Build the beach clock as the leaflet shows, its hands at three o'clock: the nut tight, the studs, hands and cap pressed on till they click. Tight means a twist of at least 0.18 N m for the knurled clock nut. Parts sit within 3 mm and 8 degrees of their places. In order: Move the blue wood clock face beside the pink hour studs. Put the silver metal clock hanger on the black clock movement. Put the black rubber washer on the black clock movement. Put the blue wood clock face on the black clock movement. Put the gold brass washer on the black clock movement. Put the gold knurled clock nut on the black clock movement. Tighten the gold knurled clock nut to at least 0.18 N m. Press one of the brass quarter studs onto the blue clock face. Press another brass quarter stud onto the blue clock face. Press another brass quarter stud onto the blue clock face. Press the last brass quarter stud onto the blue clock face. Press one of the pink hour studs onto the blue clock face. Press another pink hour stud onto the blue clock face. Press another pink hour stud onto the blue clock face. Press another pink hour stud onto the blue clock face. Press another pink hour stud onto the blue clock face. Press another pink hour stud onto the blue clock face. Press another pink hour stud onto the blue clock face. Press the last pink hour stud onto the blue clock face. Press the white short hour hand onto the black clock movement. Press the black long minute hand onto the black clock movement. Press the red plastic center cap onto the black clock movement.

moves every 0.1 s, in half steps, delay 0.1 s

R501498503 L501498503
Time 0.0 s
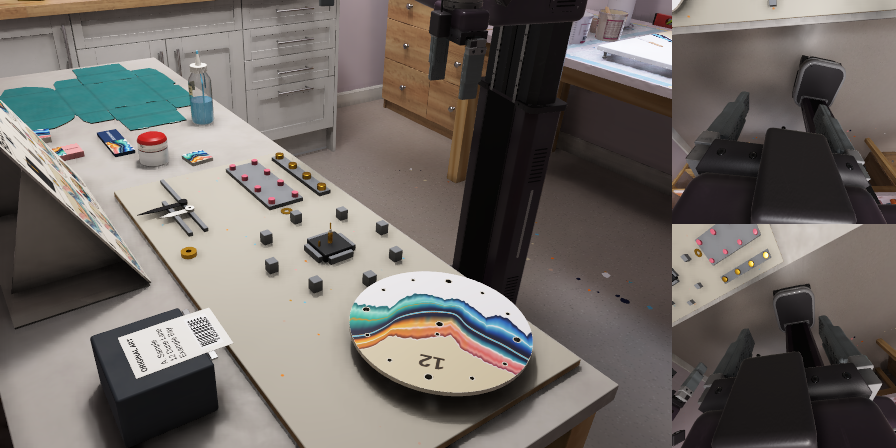C531 R490558558501600501467499594094e523458602 L548580494501600501466499594094e565460521

B501502501
B505509504
B510518508
B515527511
B519535515
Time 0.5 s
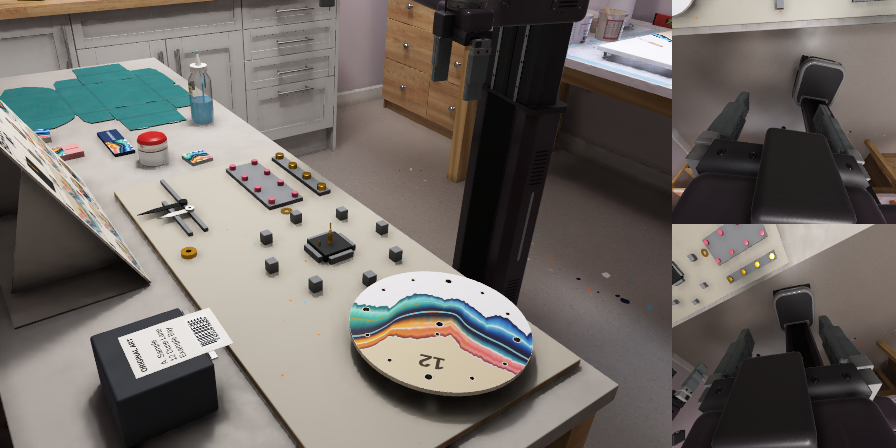C531 R490558549501600500465500594094e522458593 L549580487500600500464500593094e565460513

B523541518
R502500496 B526547521
B528552523
B530556524
B531558525
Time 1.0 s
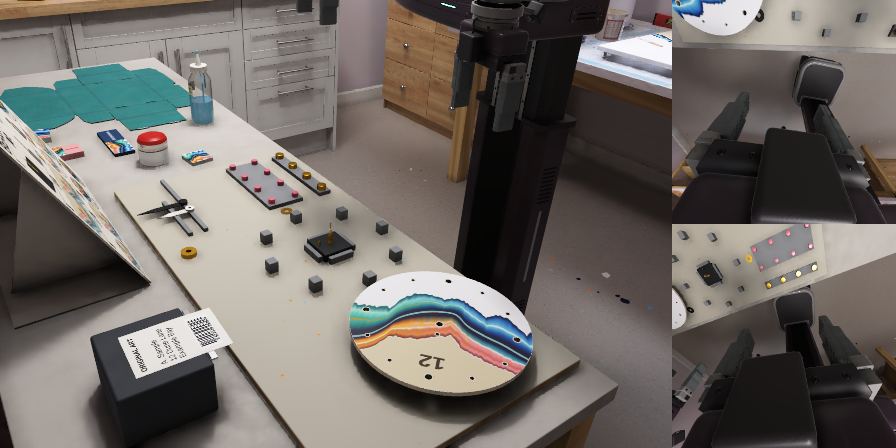C531 R491558506501600501457499590094e519458557 L555580449500600501456499590094e568460481

B531558525
B531558525
B530555524
B528551522
B525546520
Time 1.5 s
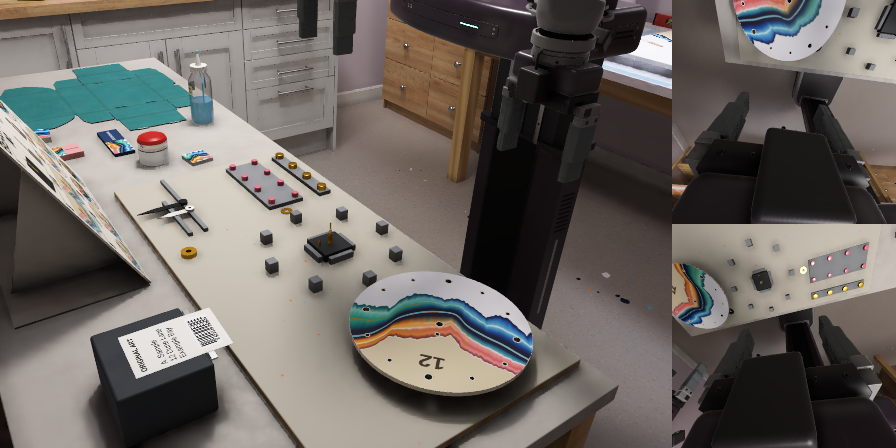C531 R495558467500600501449499586094e519458517 L564580415500600501448499586094e575460446

B522540518
B518533514
B513525510
B509516507
B504507504
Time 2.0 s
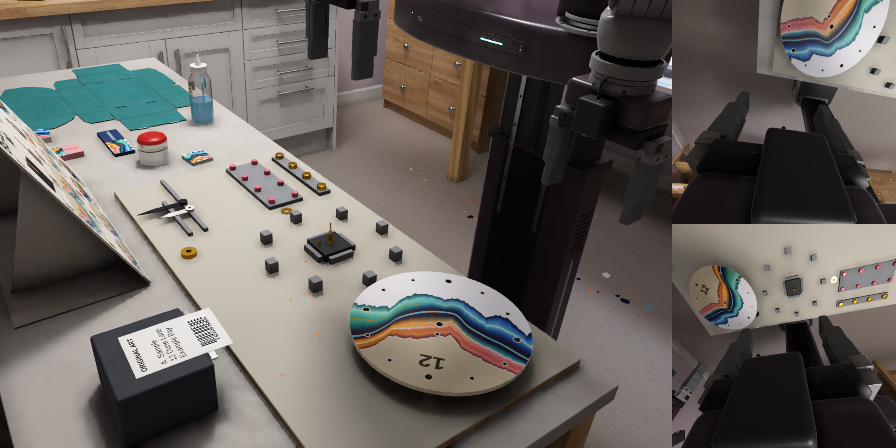C531 R499558444500600501445499583094e520458495 L571580396500600501444499583094e580460427

hold
hold
hold
hold
hold
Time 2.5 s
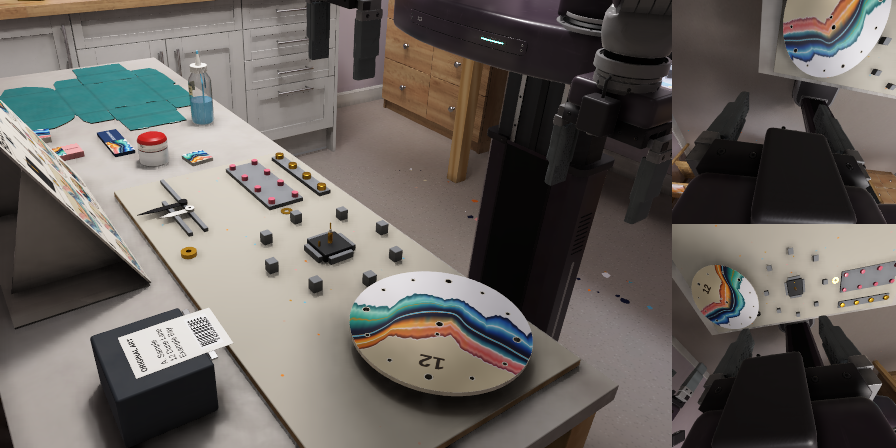C531 R499558444501600501445499583094e520458494 L571580396500600501444499583094e581460426

hold
hold
hold
R500500504 L500500504
R501508503e499510497 L499508502e501510498
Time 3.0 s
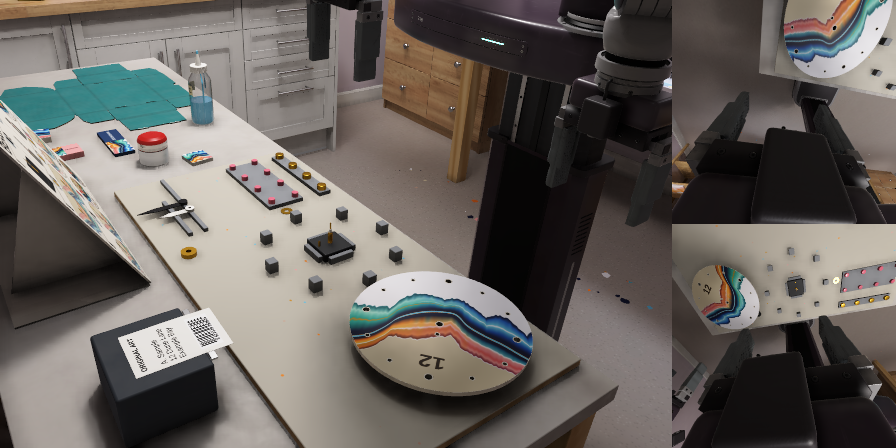C531 R499558444500600501445499583094e520458494 L571580396500600501444499583094e580460426

R502520501e500522500 L500520500e500522500
R501530503e500534500 L501530503e501532503
R501540503e500540500 L501538503e501540498
R500548504e498546495 L500548504e499546493
R500548504e497544497 L500548504e498546495
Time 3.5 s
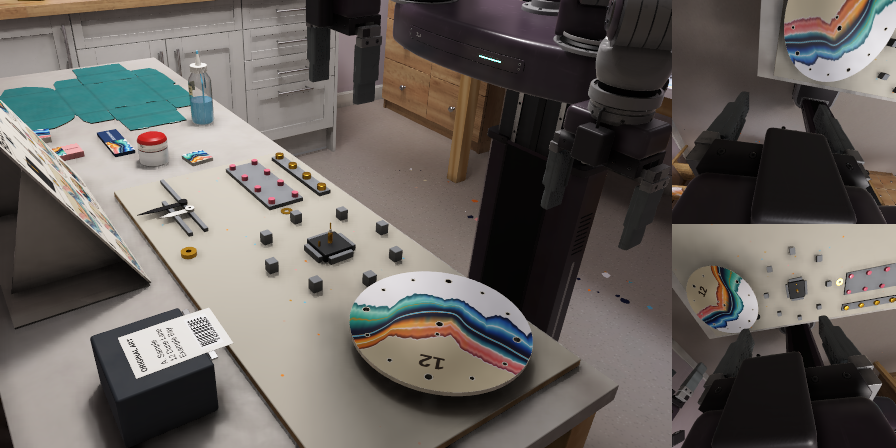C531 R500570444501600501445499583094e520468494 L571592396500600501444499583094e580470425

R499542502e499542497 L501540503e501542498
R501538503e500540500 L501536503e500538500
R500538504e500540500 L501536503e500540500
R500534504e499538502 L501536503e501538503
R501536503e500540500 L501536503e500540500
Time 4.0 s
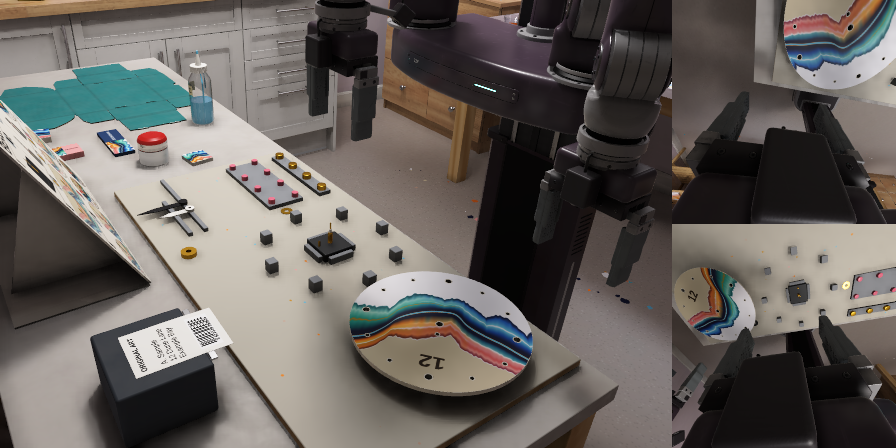C531 R499580444500600501445499583094e520479494 L571602396500600501444499583094e580482425

R501538503e500540500 L501536503e500540500
R501538503e500540500 L501538503e500540500
R501536503e500540500 L499536502e500538500
R501538503e500540500 L498536504e500540500
R500536504e500540500 L500536504e499540502
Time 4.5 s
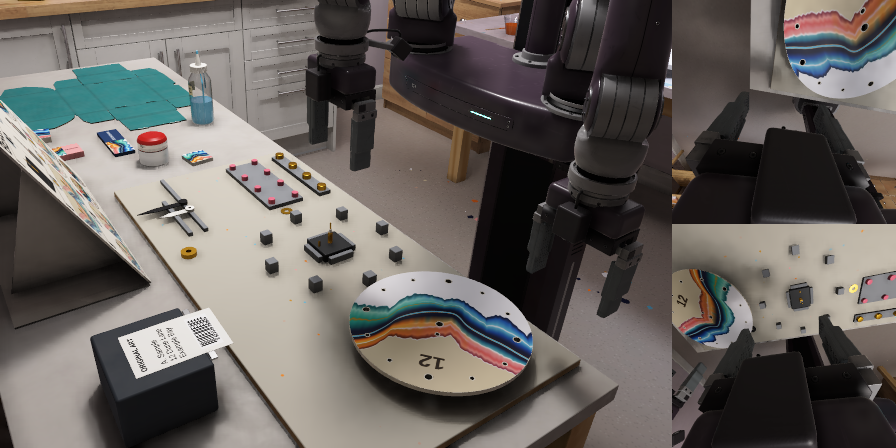C531 R500591444500600501445499583094e520490494 L571613396500600501444499583094e580493425

R500538504e500540500 L501538503e500540500
R501538503e500540500 L501538503e500540500
R499532502e501538503 L501530503e502536505
R499518502e502528505 L501518503e502526510
R500506504
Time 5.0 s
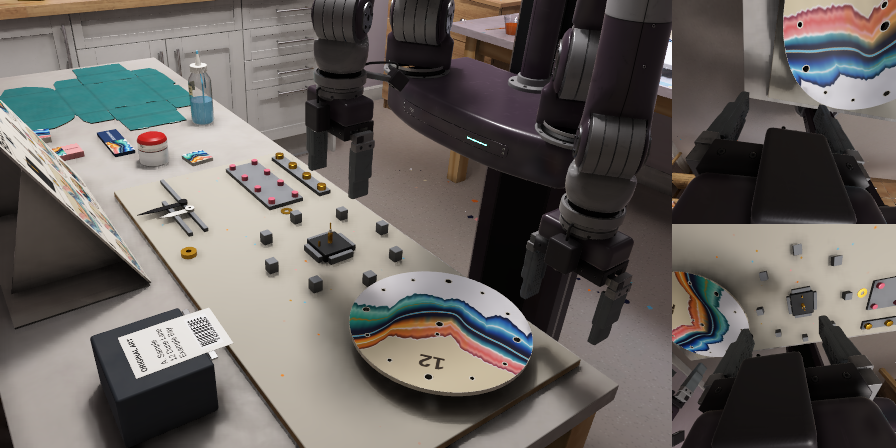C531 R499600444500600501445499583094e520500494 L571622396500600501444499583094e581502426

L500500504
R501500503
hold
hold
R502504496500488500486 L500500500500510500486
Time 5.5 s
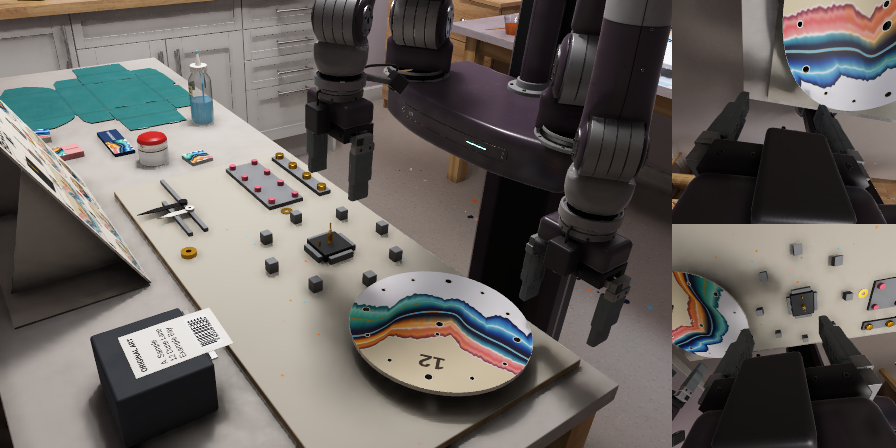C531 R499600444500600501445499583094e520500494 L571622396500600501444499583094e581503426

R502510490500470500500 L496502498500524500500
R501518477500448500500 L494502493500542500500
R502526468500428500500 L489502489497560501500
R503530462499418502500 L488504486497570501500
R502532460497416501500 L489506489498570499500
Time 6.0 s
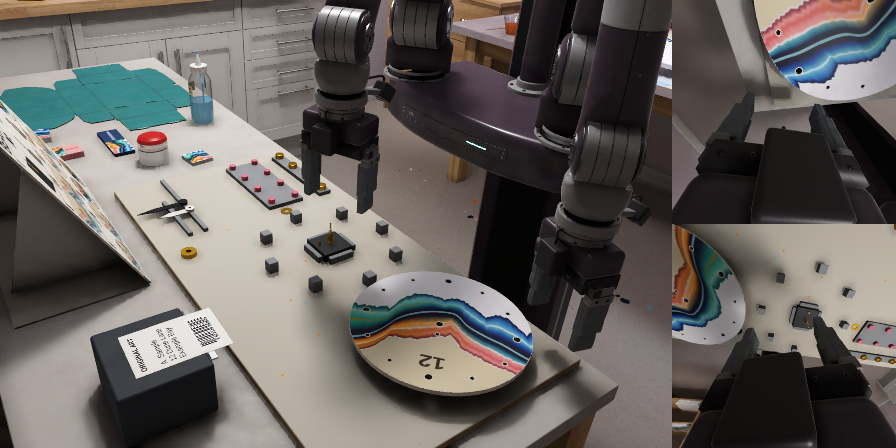C531 R500606436500600502410499543080e519507487 L569624393500600501486499599080e579504424

R503532460498416499500 L491504490498564499500
R503530462498414499500 L492504492500554500500
R501530461497414501500 L495504496500536500500
R502530460497414501500 L497506497497522501500
R503530460499414502500 L498510499
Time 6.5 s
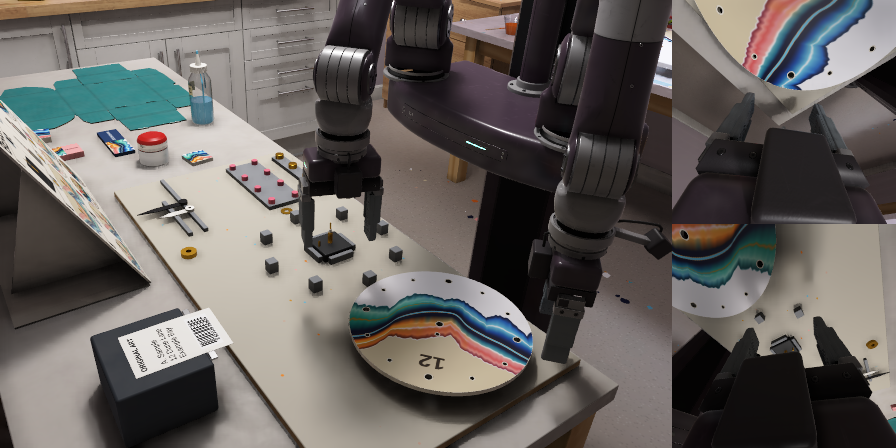C531 R500615424500600501408501462080e518518478 L567626391500600500530500595080e578506422

R503530460497416501500 L499512502500502500500
R503530462498418499500 L499508502
R502528464497424501500 L499502502
R501522472497440501500
R501516483497456501500
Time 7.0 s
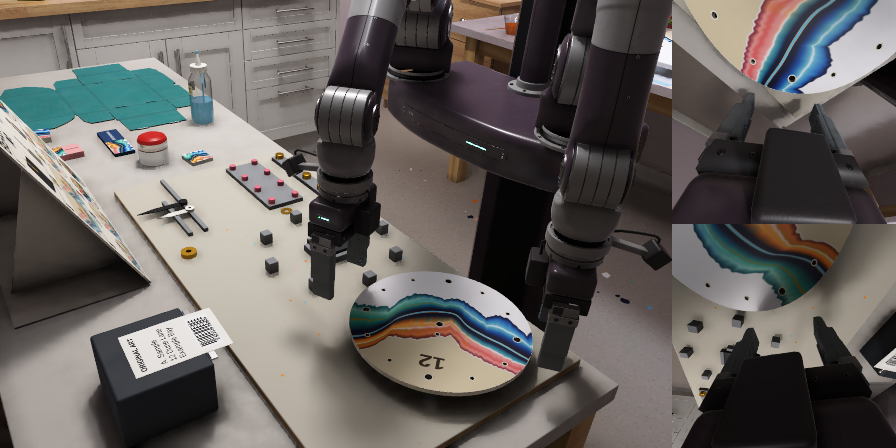C531 R501624414500600501457501410080e518530471 L567628390500600500531500595080e577507420

R502514490497476501500
R502512496498492499500
R500512500500498500500
R500508500
R501504503
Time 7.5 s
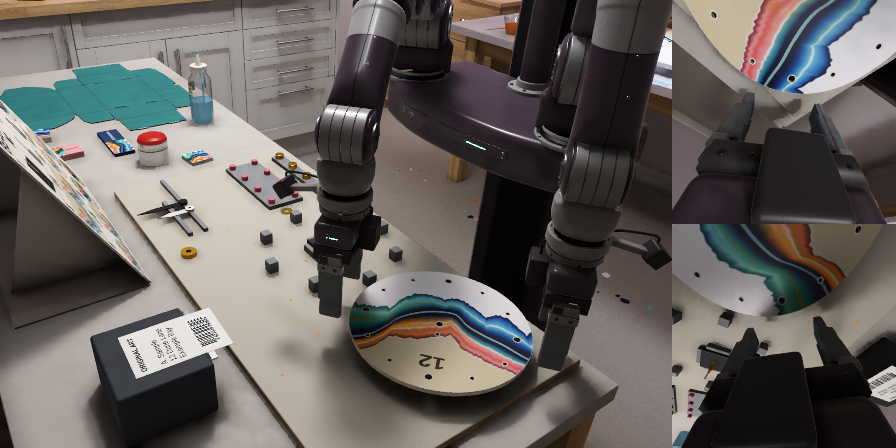C531 R501627412500600500468500405080e518534469 L567628390500600500531500595080e577507420

hold
hold
R499498502
hold
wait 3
R502498505 L500498504
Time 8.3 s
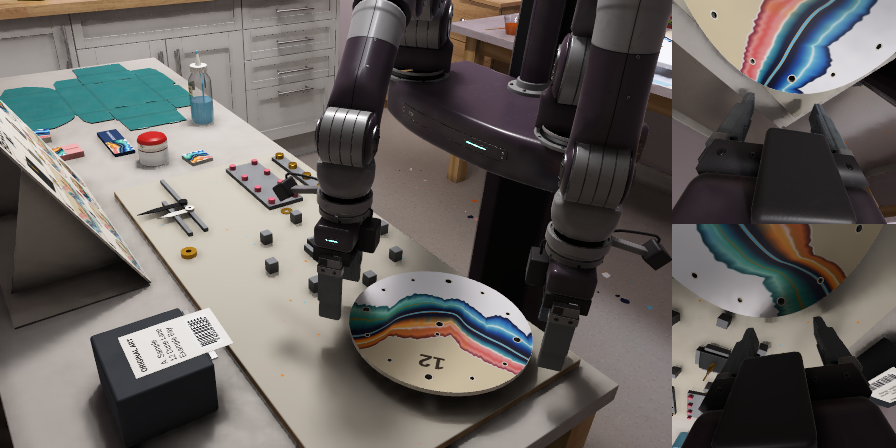C531 R501628412500600500468500405080e518534469 L567628390500600500531500595080e577507420

R502496505 L502496505
hold
hold
hold
R500510500 L500510504
R503520499 L500520504
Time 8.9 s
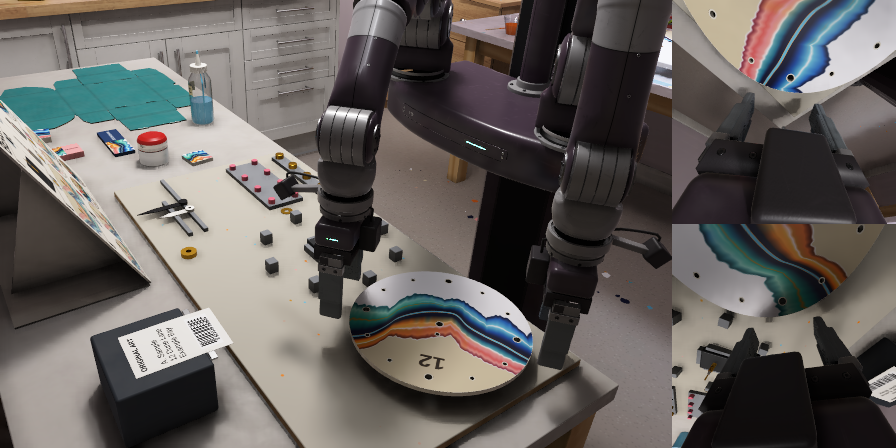C531 R501628413500600500468500405080e518535469 L567628391500600500531500595080e577508420

R504522500 L497522503
R507518499 L492520503
R512510498 L491510507
R513502499 L488502508
R513498499 L486498507
